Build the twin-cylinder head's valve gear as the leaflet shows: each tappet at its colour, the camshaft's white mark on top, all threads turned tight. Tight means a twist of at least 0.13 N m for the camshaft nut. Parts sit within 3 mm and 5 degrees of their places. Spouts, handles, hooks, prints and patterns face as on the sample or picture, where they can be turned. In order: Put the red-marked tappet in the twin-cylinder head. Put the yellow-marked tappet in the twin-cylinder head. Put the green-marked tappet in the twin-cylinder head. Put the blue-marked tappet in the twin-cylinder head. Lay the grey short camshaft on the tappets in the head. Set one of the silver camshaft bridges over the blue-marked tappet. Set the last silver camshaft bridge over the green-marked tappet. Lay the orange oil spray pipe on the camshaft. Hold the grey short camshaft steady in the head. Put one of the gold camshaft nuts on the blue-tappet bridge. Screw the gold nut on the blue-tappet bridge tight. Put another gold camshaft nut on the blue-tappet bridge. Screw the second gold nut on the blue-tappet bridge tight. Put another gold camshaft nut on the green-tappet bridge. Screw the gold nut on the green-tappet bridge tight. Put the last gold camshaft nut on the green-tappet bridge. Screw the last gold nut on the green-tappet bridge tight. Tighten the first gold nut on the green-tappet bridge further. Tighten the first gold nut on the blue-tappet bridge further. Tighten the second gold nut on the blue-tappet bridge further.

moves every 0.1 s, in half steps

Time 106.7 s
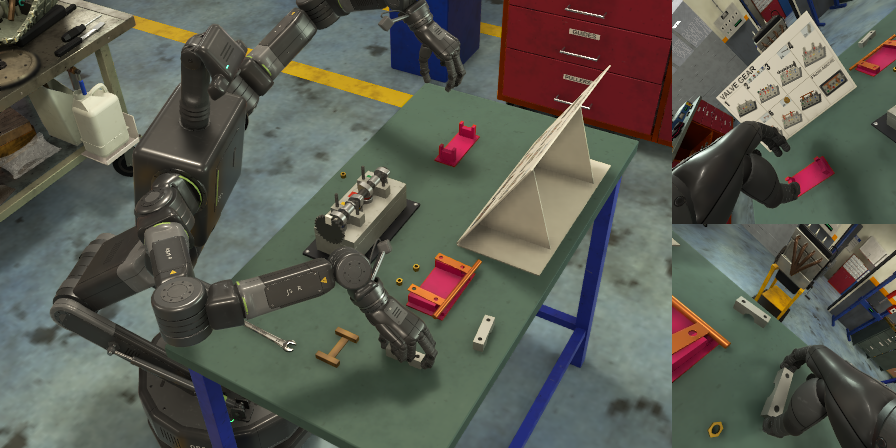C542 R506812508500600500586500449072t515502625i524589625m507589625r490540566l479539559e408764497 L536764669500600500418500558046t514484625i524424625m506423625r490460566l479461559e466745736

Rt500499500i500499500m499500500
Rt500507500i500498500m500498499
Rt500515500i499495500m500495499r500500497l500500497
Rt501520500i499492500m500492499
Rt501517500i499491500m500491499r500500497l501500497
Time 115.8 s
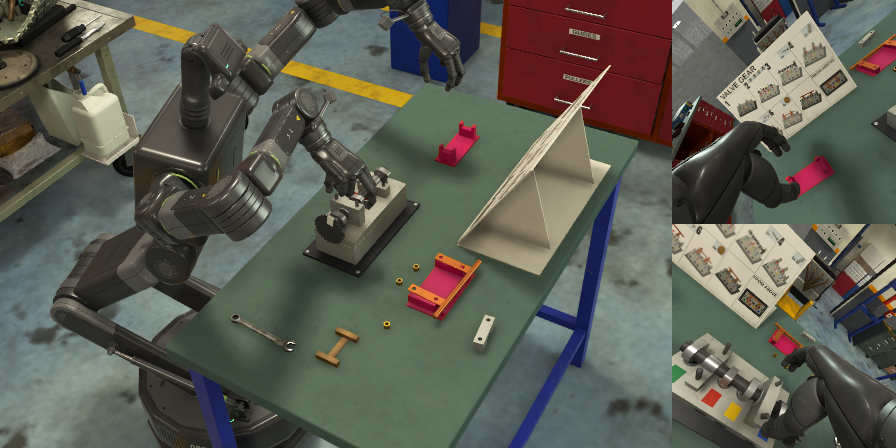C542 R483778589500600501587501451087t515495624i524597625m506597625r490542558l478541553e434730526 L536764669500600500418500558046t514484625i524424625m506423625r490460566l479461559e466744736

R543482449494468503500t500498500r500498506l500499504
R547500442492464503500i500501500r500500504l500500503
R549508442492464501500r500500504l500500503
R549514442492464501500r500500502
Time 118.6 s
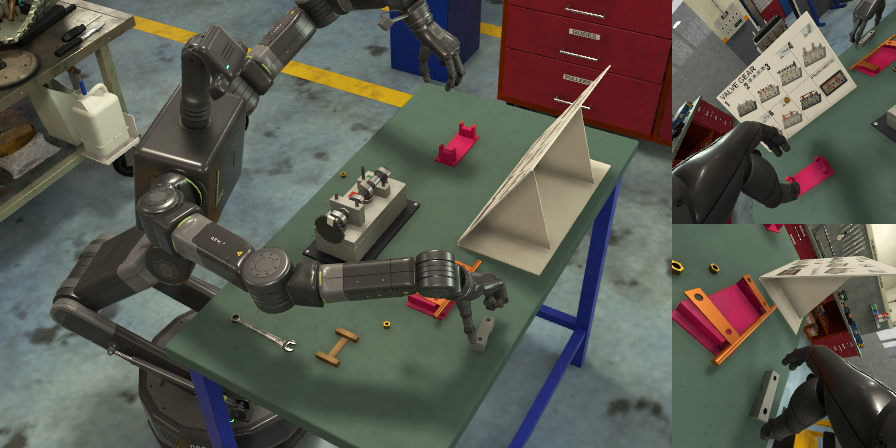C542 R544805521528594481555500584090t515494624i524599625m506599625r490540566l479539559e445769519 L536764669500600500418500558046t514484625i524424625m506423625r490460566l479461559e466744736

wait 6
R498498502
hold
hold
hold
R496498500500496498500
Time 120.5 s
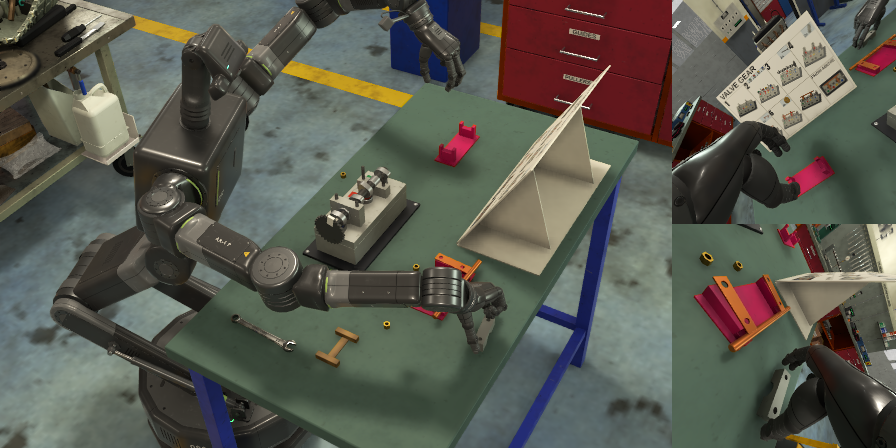C542 R544811520531594486543500590090t515494624i524599625m506599625r490540566l479539559e448772522 L536764669500600500418500558046t514484625i524424625m506423625r490460566l479461559e466744736

R498508500
hold
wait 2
Rt500505500i500495500m500495500
hold
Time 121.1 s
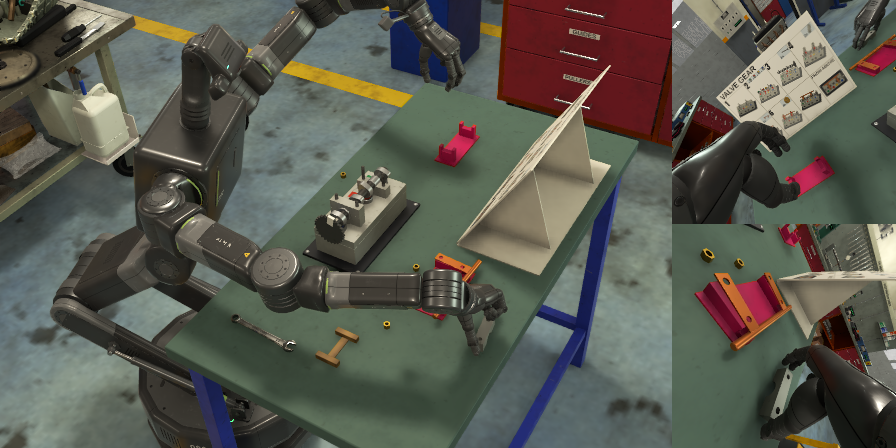C542 R545812520531594485543500590087t515496625i524598625m506598625r490540566l479539559e448773523 L536764669500600500418500558046t514484625i524424625m506423625r490460566l479461559e466744736

Rt500504500i500495500m500495500
Rt500504500i500495500m500495500
Rt500504500i500495500m500495500
Rt500504500i500495500m500495500
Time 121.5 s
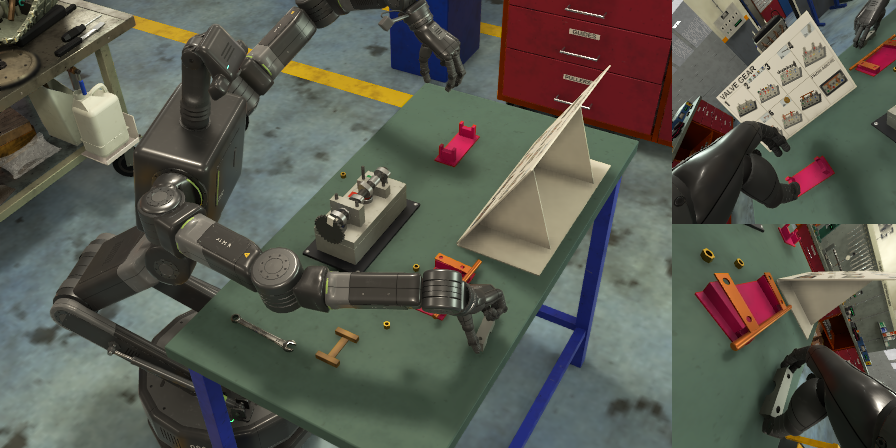C542 R545812520531594485543500590074t515501625i524590625m506591625r490540566l479539559e448773523 L536764669500600500418500558046t514484625i524424625m506423625r490460566l479461559e466744736

Rt500504500i500495500m500495500
Rt500499500i500500501m500499500
Rt500506500i500498500m500498499r500500499
Rt500514500i500494500m500495499r500500497l500500498
Rt500520500i499491500m500492499
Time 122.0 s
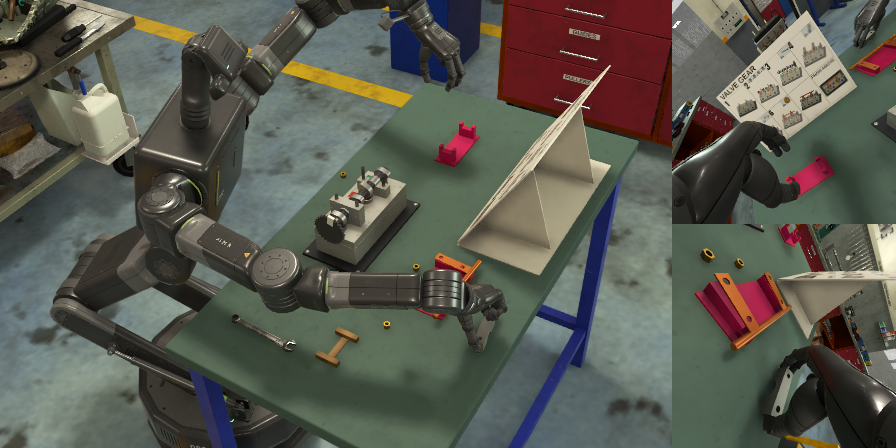C542 R545812520531594485543500590071t515503624i524589626m506589625r490540565l479540559e448773522 L536764669500600500418500558046t514484625i524424625m506423625r490460566l479461559e466744736

Rt501518500r500500497l501500497
Rt501518500i499490500m500490500r500500497
Rl501501498
Rm500490499r500500497l500500498
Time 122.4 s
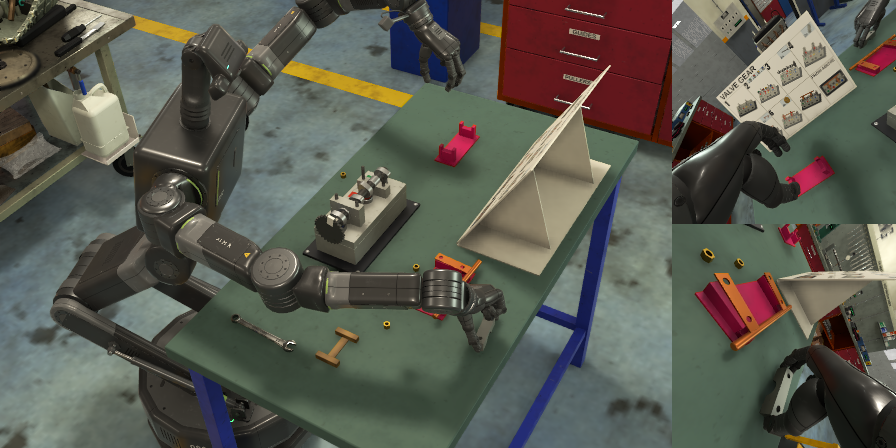C542 R545812520531594485543500590069t515504625i524588626m506588626r490540561l479540555e448773522 L536764669500600500418500558046t514484625i524424625m506423625r490460566l479461559e466744736

hold
Rm500491499r500501497l500500498
R496492502
R496482502t501519499r500501498l500501498
R491470511500506500500
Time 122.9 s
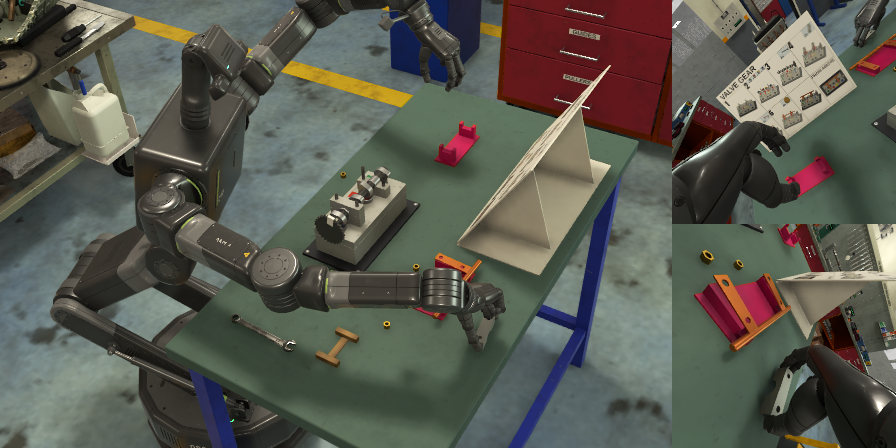C542 R544811520531594485543500590069t515504625i524588626m506588625r490541558l478540553e448773522 L536764669500600500418500558046t514484625i524424625m506423625r490460566l479461559e466744736

R483464531500516500500r500501498l500501498e467482465
R474462546500524500500
R467464561500530500500
R462468573500536500500r500502499l500501500
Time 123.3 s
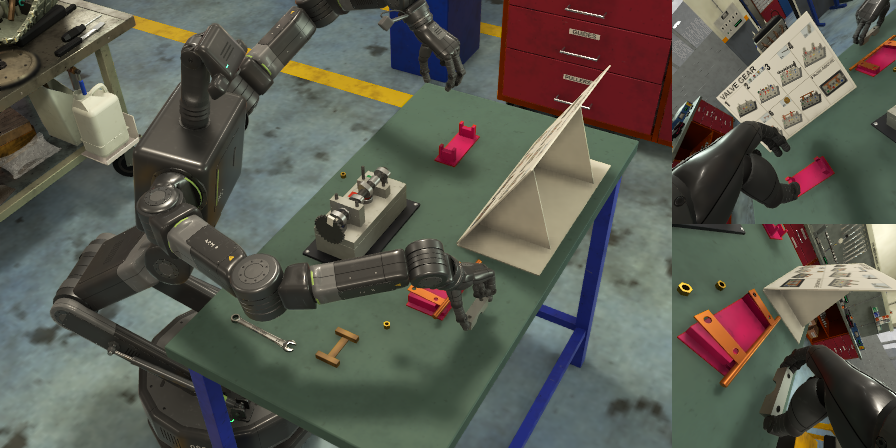C542 R540804529528594480557501582069t515504624i524588626m506588625r490542556l478541551e439768514 L536764669500600500418500558046t514484625i524424625m506423625r490460566l479461559e466744737

R461468579502538500500
R461468579504538500500e477460488
R461468577502538500500
R459470575502538502500
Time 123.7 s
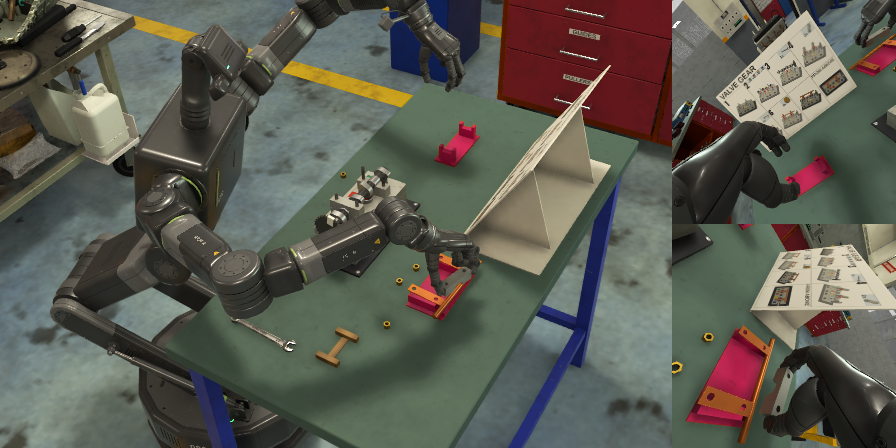C542 R532798544521594474577500563069t515504624i524588626m506588625r490543556l478542551e433760510 L536764669500600500418500558046t514484625i524424625m506423625r490460566l479461559e466744736

R461466577502538502500
R461468575502540500500
R461468575502540500500
R461468575502540500500e523452538
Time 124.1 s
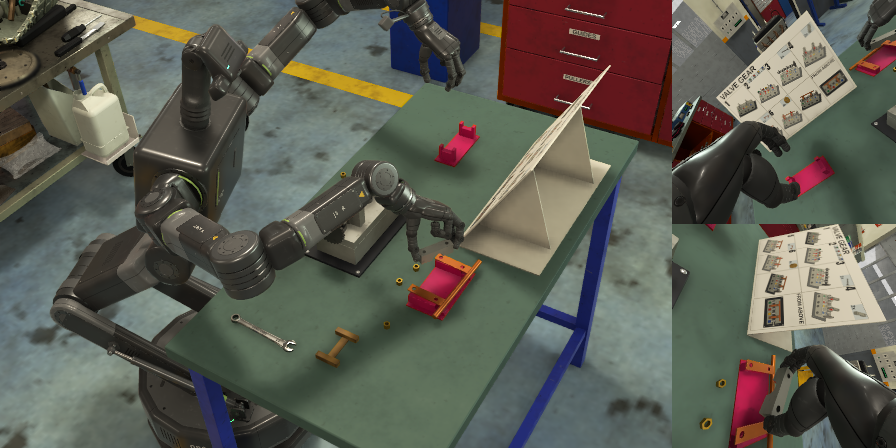C542 R523791560513594470592500539069t515504624i524588626m506588625r490543556l478542551e435752514 L536764669500600500418500558046t514484625i524424625m506423625r490460566l479461559e466744736

R461468575502538500500
R462468573502538500500
R461470575502538502500
R464468573502540502500
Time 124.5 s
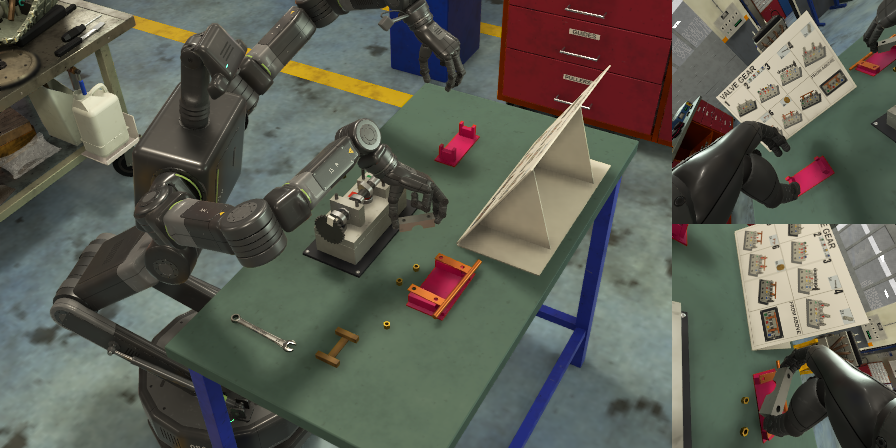C542 R515785576504595469599500512069t515504624i524588626m506588625r490543556l478542551e441742525 L536764669500600500418500558046t514484625i524424625m506423625r490460566l479461559e466744736

R464468573500540500500e528450573
R462468573500538500500
R460468573502538500500
R460470573502538500500
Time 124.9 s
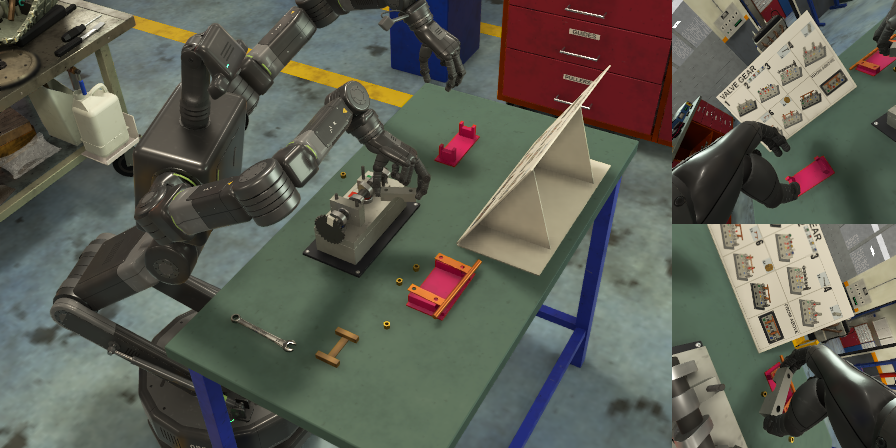C542 R507779592495595469599500484069t515504624i524588626m506588625r490543556l478542551e446733541 L536764669500600500418500558046t514484625i524424625m506423625r490460566l479461559e466744736

R462470569500538500500
R464472569500538500500e508462591
R466476565502536500500e503466587
R469482558502530500500
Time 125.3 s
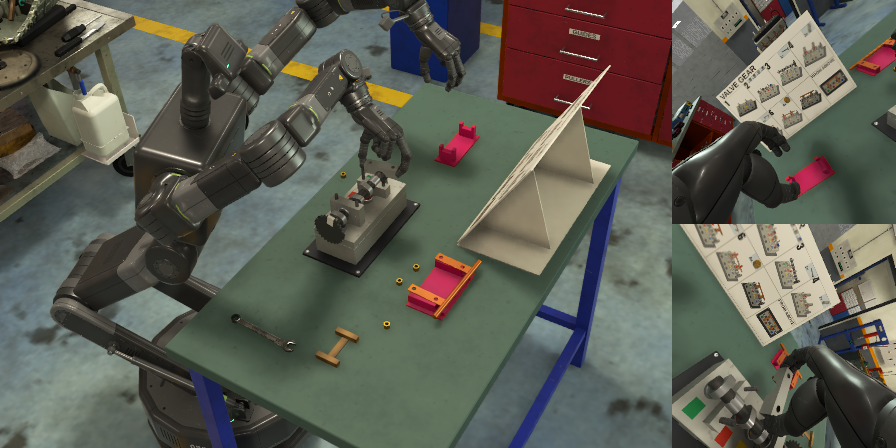C542 R499774607487595472590500457069t515504624i524588626m506588625r490543556l478542551e448725559 L536764669500600500418500558046t514484625i524424625m506423625r490460566l479461559e466744736

R474490544500524500500
R479498530500518500500
R489510515
R496516502
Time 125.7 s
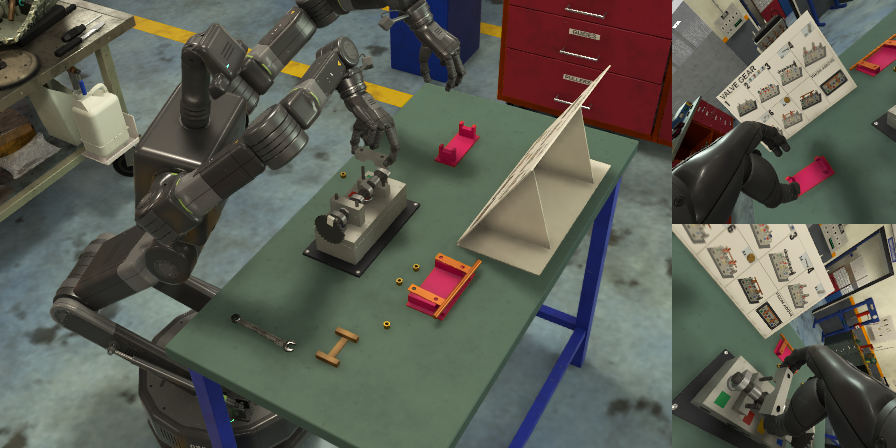C542 R495773614483595475584500445069t515504624i524588626m506588625r490543556l478542551e450725567 L536764669500600500418500558046t514484625i524424625m506423625r490460566l479461559e466744736

R498514498500500500500
R498508498
R496506500
hold
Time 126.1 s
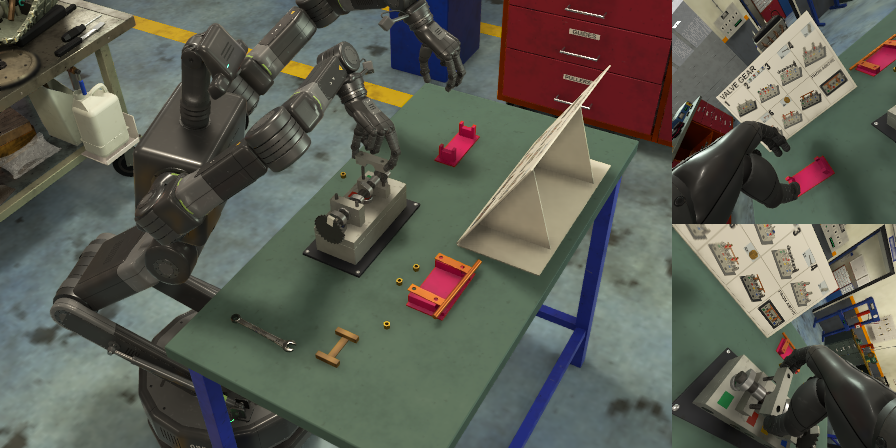C542 R495776614483595475584500445069t515504624i524588626m506588625r490543556l478542551e450726567 L536764669500600500418500558046t514484625i524424625m506423625r490460566l479461559e466744736

R498500498
hold
hold
hold
hold
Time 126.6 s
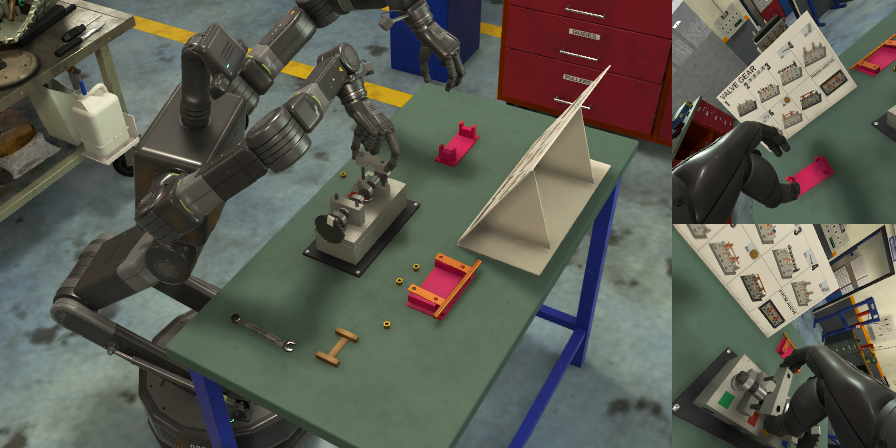C542 R495777614483595475584500445069t515504624i524588626m506588625r490543556l478542551e451726567 L536764669500600500418500558046t514484625i524424625m506423625r490460566l479461559e466744736

hold
hold
R496498498
Rt500519500i500490500
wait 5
R498500498
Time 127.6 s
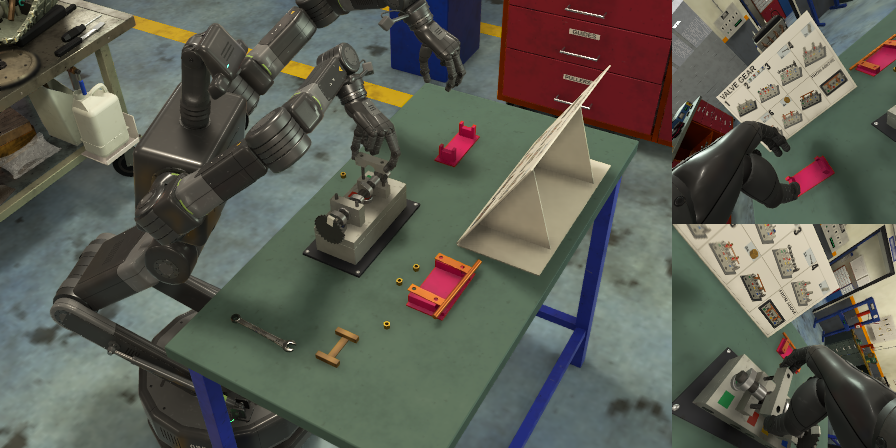C542 R495777614483595475584500445069t515504625i524588626m506588625r490543556l478542551e450726567 L536764669500600500418500558046t514484625i524424625m506423625r490460566l479461559e466744736

R498502498498500502500
R498502498
R498502498
R498504498
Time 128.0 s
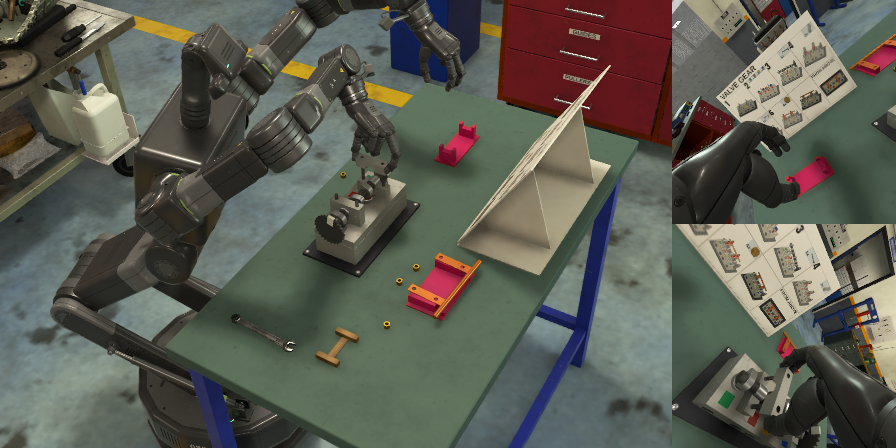C542 R495778614482595474584500445069t515504625i524588626m506588625r490543556l478542551e451726568 L536764669500600500418500558046t514484625i524424625m506423625r490460566l479461559e466744736

R496506498
R496506498
R496506498
hold
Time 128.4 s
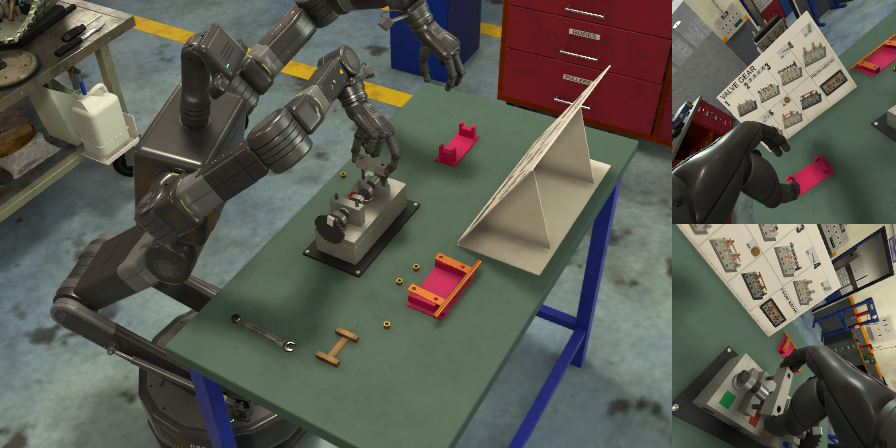C542 R495778614483595474584500445069t514504625i524588626m506588625r490543556l478542551e451727567 L536764669500600500418500558046t514484625i524424625m506423625r490460566l479461559e466744736

R498506498
hold
Rt502519500m499491499
R496504498
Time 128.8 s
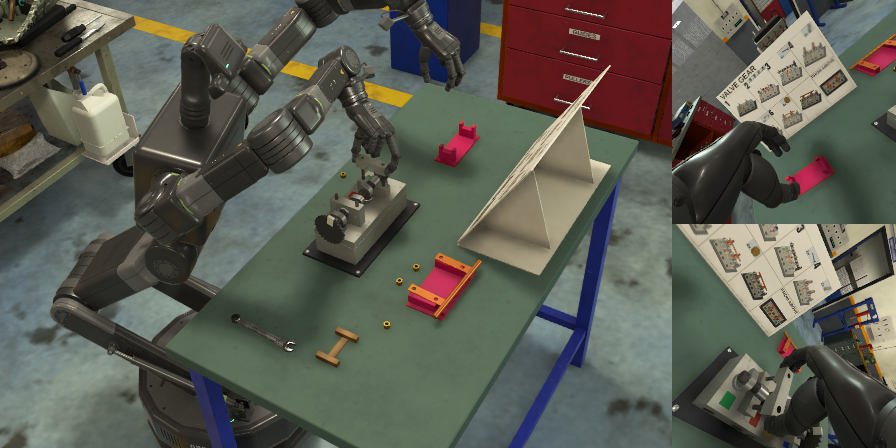C542 R495779614483595474584500445069t514503625i524588626m506588625r490543556l478542551e451727567 L536764669500600500418500558046t514484625i524424625m506423625r490460566l479461559e466744736

R496498498
R496494498
R496490498
R496490498
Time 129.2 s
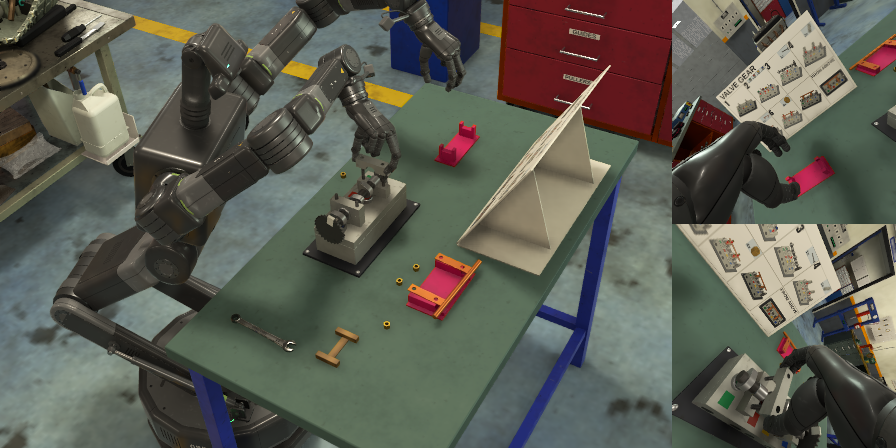C542 R495778614482595474584501445069t515503625i524588626m506588625r490543556l478542551e451727567 L536764669500600500418500558046t514484625i524424625m506423625r490460566l479461559e466744736

R496490500
hold
hold
R498496498
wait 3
R498500498
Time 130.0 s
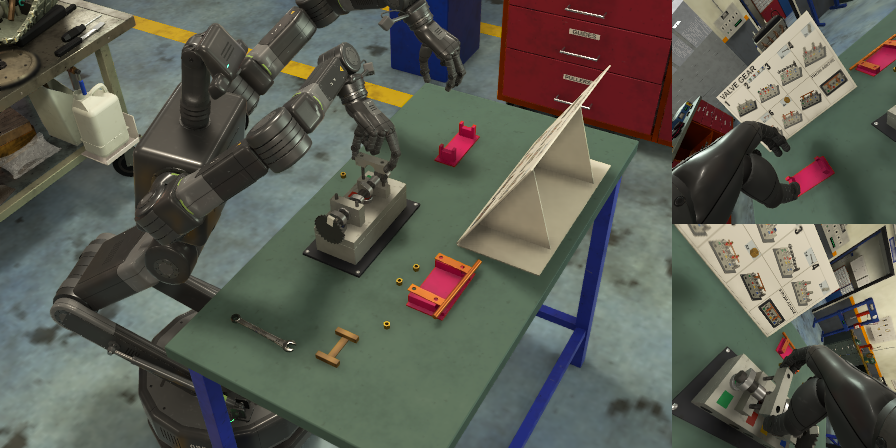C542 R495777614482595474584500445069t515503625i524588626m506588625r490543556l478542551e451726567 L536764669500600500418500558046t514484625i524424625m506423625r490460566l479461559e466744736

R498502498502500500500
R496502498
R496502498
R496504500
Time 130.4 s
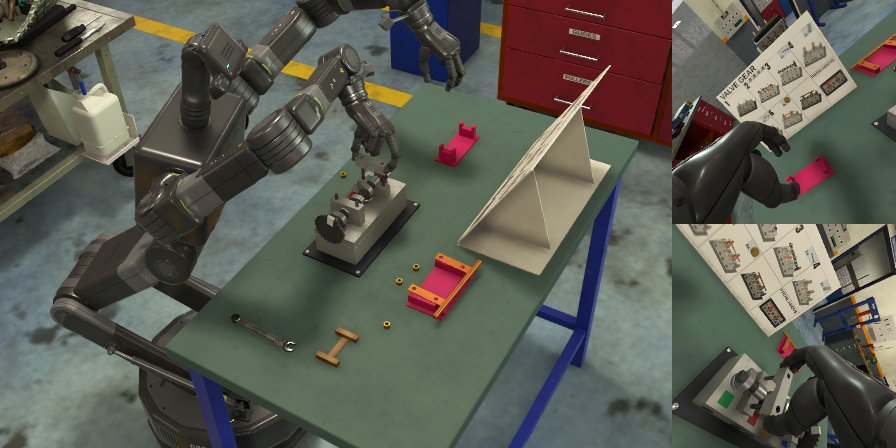C542 R495777614482595474584501445069t515503625i524588626m506588625r490543556l478542551e451727567 L536764669500600500418500558046t514484625i524424625m506423625r490460566l479461559e466744736

R498506500
R498506500
R498506498
hold
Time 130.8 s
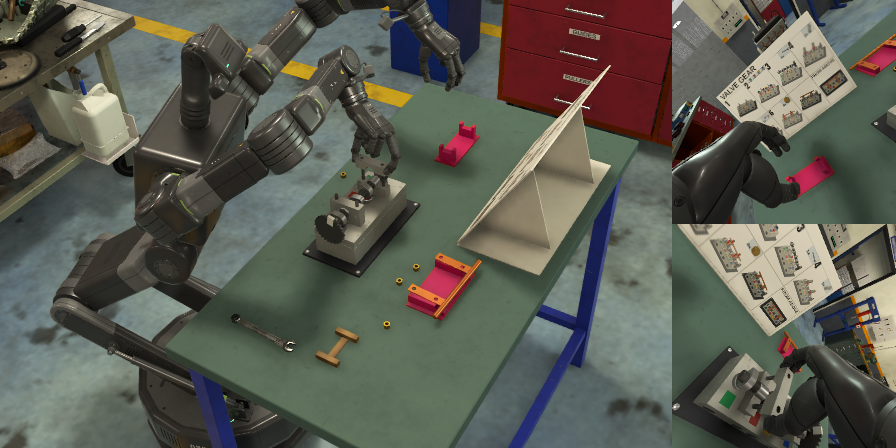C542 R495778614482595474584501445069t515503625i524588626m506588625r490543556l478542551e451727567 L536764669500600500418500558046t514484625i524424625m506423625r490460566l479461559e466744736

hold
R498496498
R496484498
R496468498e488484503
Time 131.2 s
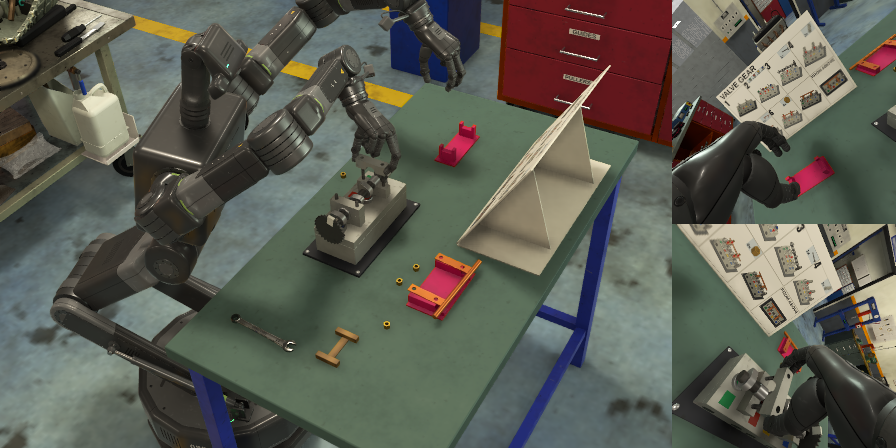C542 R495778614482595474584501445069t515503625i524588626m506588625r490543556l478542551e451727567 L536764669500600500418500558046t514484625i524424625m506423625r490460566l479461559e466744736

R498458496500498500500e486480505
R503468484500492498500e483478492
R513486467500484500500e480482472
R523502446500474500500e483494446
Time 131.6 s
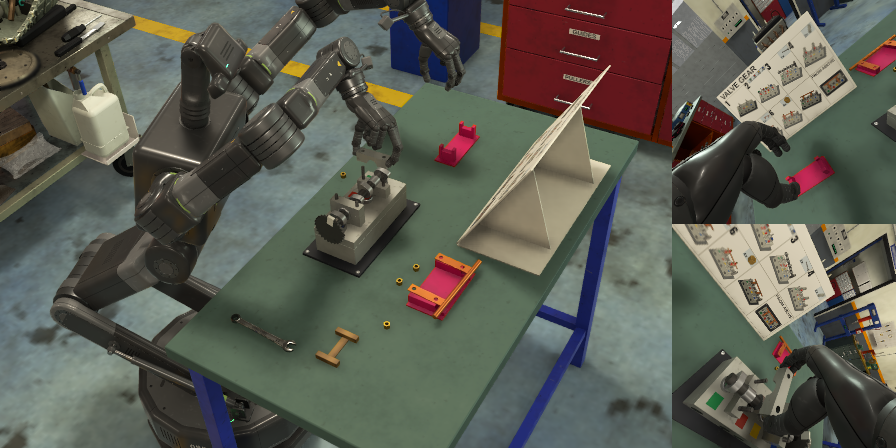C542 R496772611484595473587501451069t515503625i524588626m506588625r490543556l478542551e447722564 L536764670500600500418500558046t514484625i524424625m506423625r490460566l479461559e466743736

R530514434500466500500e490512427
R532520427500464500500e491522417
R532524427500462500500e489526417
R532526429500462498500e489538415
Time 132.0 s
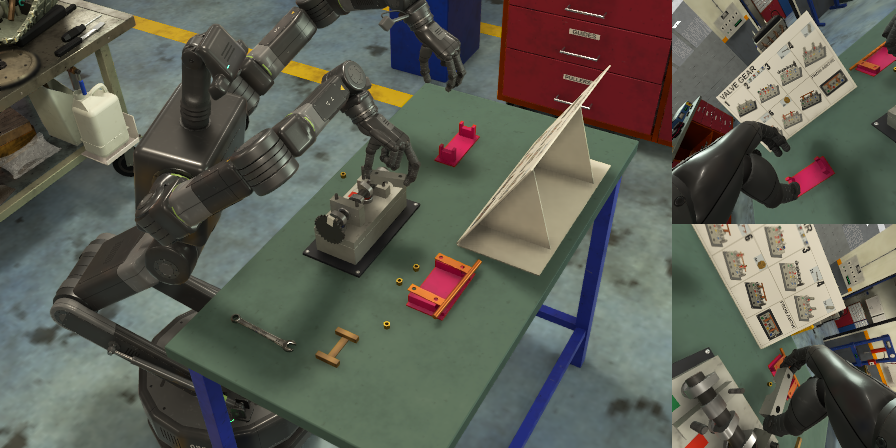C542 R504776596491595470597501475069t515503625i524588626m506588625r490543556l478542551e445726548 L536764669500600500418500558046t514484625i524424625m506423625r490460566l479461559e466744736

R532526429502462498500e489548415
R532526427502464500500
R532524427500464500500
R532526429500462500500
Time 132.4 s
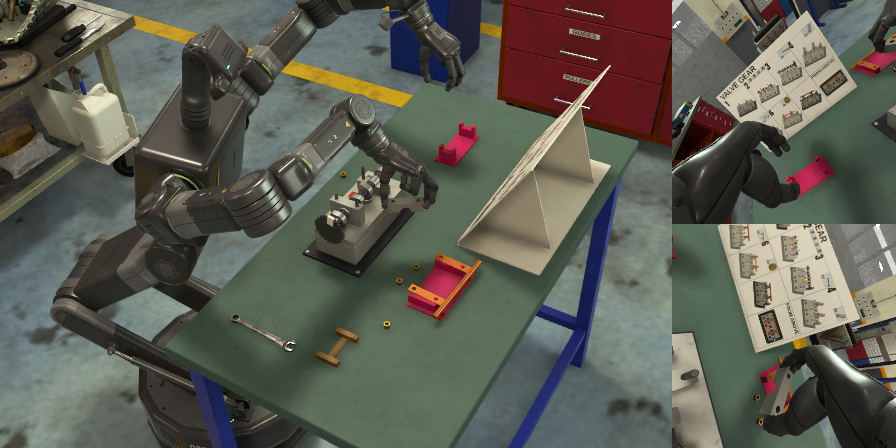C542 R512782581499595469600501502069t515503625i524588626m506588625r490543556l478542551e442736530 L536764669500600500418500558046t514484625i524424625m506423625r490460566l479461559e466744736

R532526429500462500500
R532526427500464498500
R532526427500464498500
R532526427500462500500e474538458
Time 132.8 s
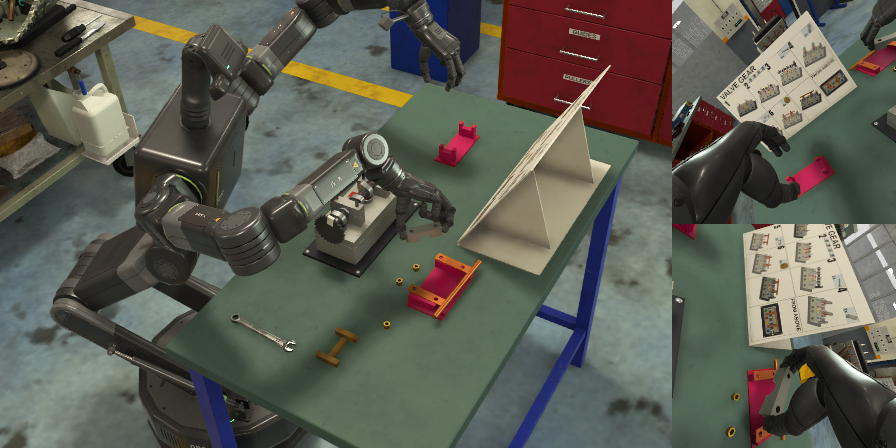C542 R520788566508595470596501529069t515503625i524588626m506588625r490543556l478542551e436746518 L536764669500600500418500558046t514484625i524424625m506423625r490460566l479461559e466744736

R532526427500462500500e479538464
R532524427500464498500
R534528427500462500500
R534524427500462500500
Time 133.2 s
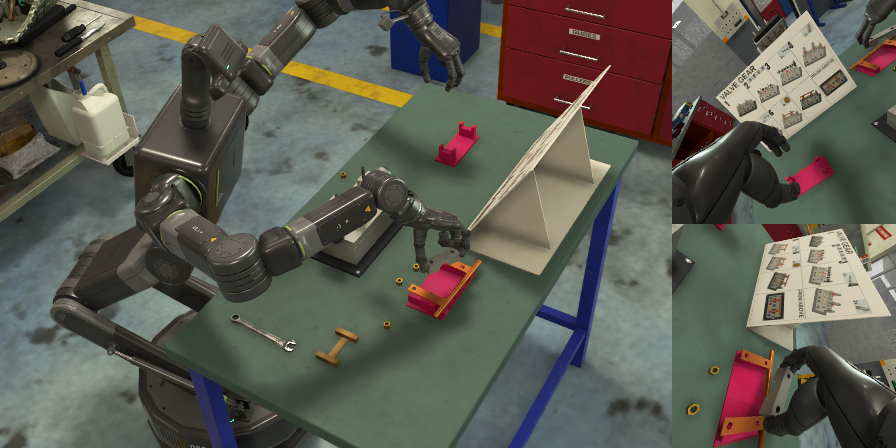C542 R528794551516595473584501554069t515503625i524588626m506588625r490543556l478542551e433755512 L536764669500600500418500558046t514484625i524424625m506423625r490460566l479461559e466744736

R532526427500462498500
R532526427500462498500
R532526427498462500500
R534526429498462500500
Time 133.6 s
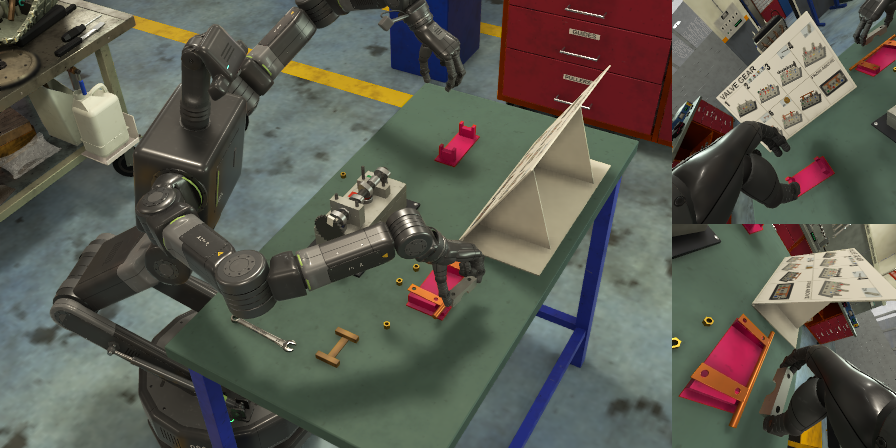C542 R536800535522595479567501574069t515503625i524588626m506588625r490543556l478542551e436764512 L536764669500600500418500558046t514484625i524424625m506423625r490460566l479461559e466744736

R534524433498464500500
R527522440498468498500
R522520450498474498500
R513520463500482500500t500519499i499490500m501492499
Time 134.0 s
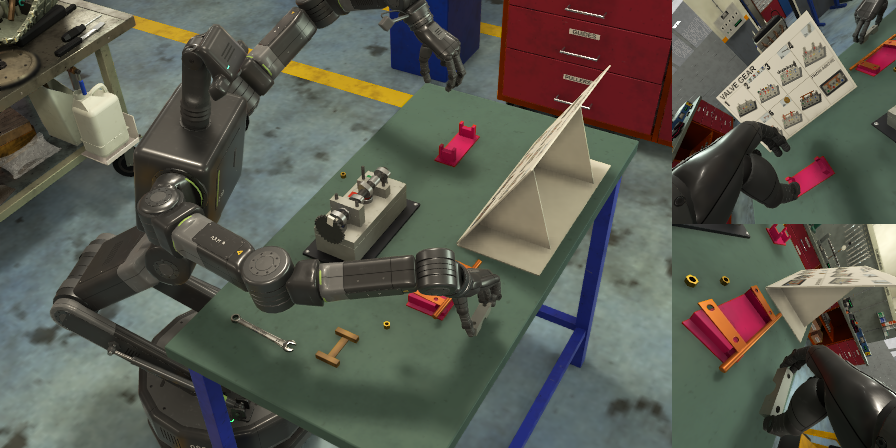C542 R543806522527595485548501588069t515503625i524588626m506588625r490543556l478542551e446769521 L536764669500600500418500558046t514484625i524424625m506423625r490460566l479461559e466744736

R508520479500488500500
R503520490
R498518496
R496514498
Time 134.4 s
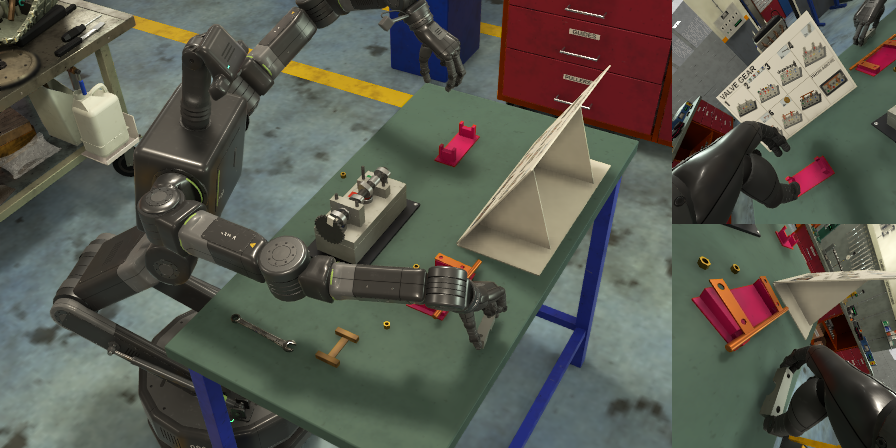C542 R545810520528595487543500590069t515503624i524588626m507588625r490543556l478542551e452770527 L536764669500600500418500558046t514484625i524424625m506423625r490460566l479461559e466744736

R496512500
hold
hold
R496498500
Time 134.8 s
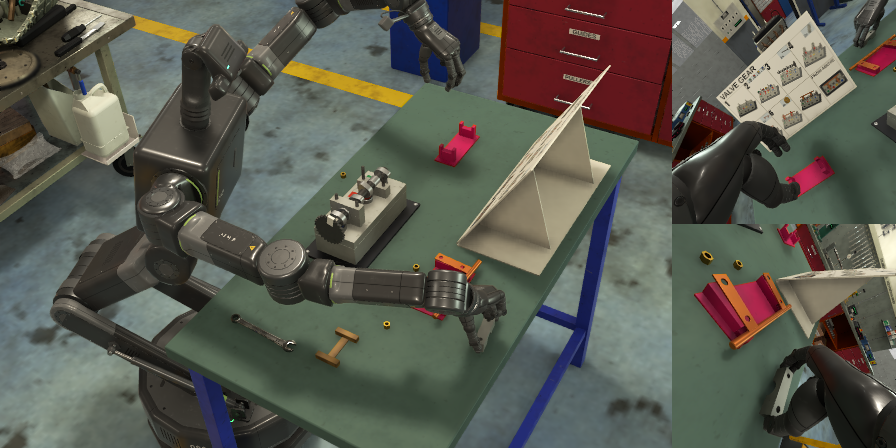C542 R545812520528595486543501590069t515503624i524588626m507588625r490543556l478542551e451772526 L536764669500600500418500558046t514484625i524424625m506423625r490460566l479461559e466744736

hold
Rt501515500i499492500m500493499
Rt500506500i500497500m500497500
Rt500499500i500501500m500501500
Rt500499500i500501500
Rt500499500i500502500m500502500
R496498502t500498500i500502500m500502500
Rt500495500i500506500m500506500r500499501l500500501
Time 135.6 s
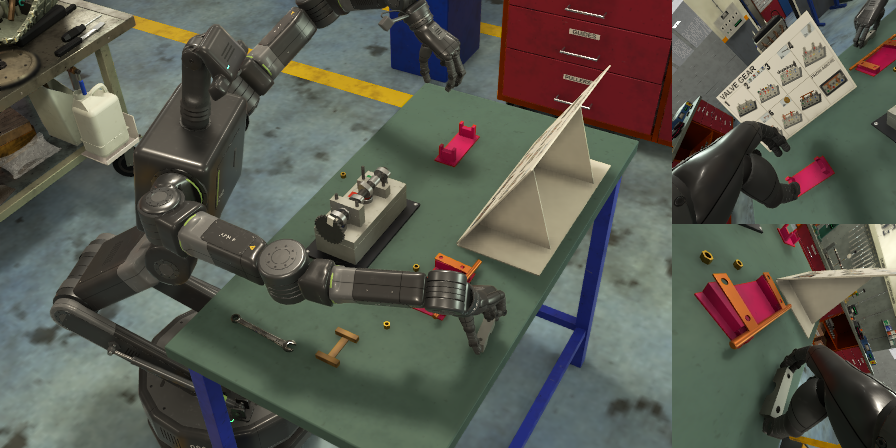C542 R545812520528595486543501590075t515500624i524590625m507590625r490543556l478542551e451772526 L536764669500600500418500558046t514484625i524424625m506423625r490460566l479461559e466744736

Rt500493500i500509500m500509500r500498504l501498503
Rt500496500r500499503l501497504
Rr500498506l500499504
Rr500499504l500500502
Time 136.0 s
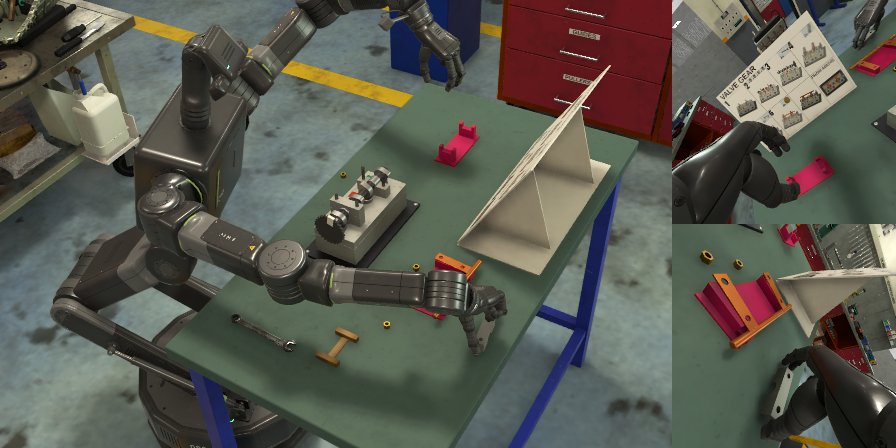C542 R545812520528595486543501590089t515495624i524599625m507599625r490541560l478540555e451772526 L536764669500600500418500558046t514484625i524424625m506423625r490460566l479461559e466744736

Rl500500502
Rr500500502
Rr500500502l500500502
hold
Rr500500502l500500502
hold
R496498502l501499502
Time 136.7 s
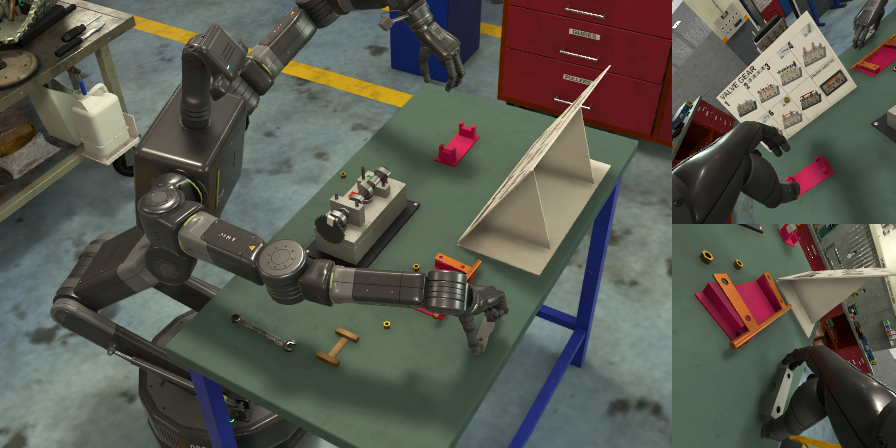C542 R545812520528595486543501590089t515495624i524599625m507599625r490540565l478540559e451772526 L536764669500600500418500558046t514484625i524424625m506423625r490460566l479461559e466744736

R496498504l501499501
hold
hold
hold
R496490500
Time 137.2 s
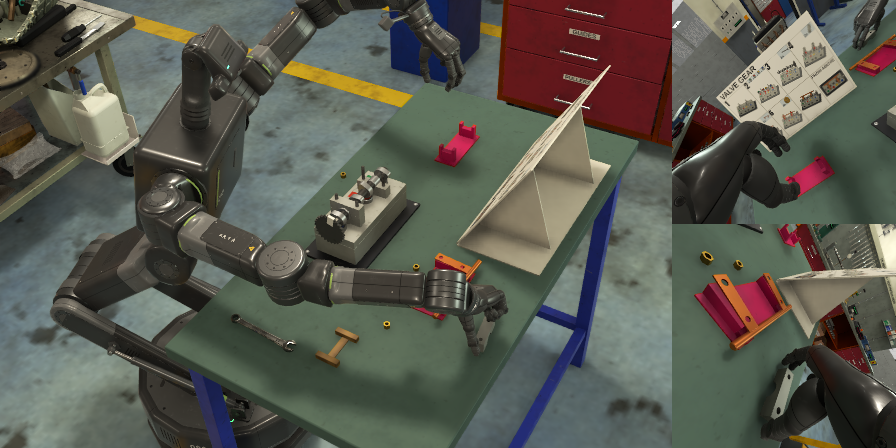C542 R545812520528595486543501590089t515495624i524599625m507599625r490540566l479539560e451772526 L536764669500600500418500558046t514484625i524424625m506423625r490460566l479461559e466744736

R496482502
R496466502498500498500
R496458502
R496464502500500496500
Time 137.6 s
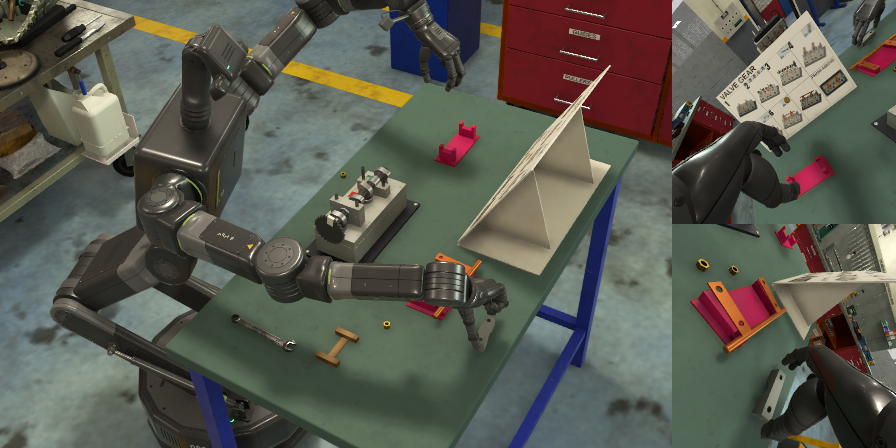C542 R544806520528595485543501590089t515495624i524599625m507599625r490540566l479539560e451769526 L536764669500600500418500558046t514484625i524424625m506423625r490460566l479461559e466744736

R496480504500500496500
hold
R496500500
R496504500500500498500
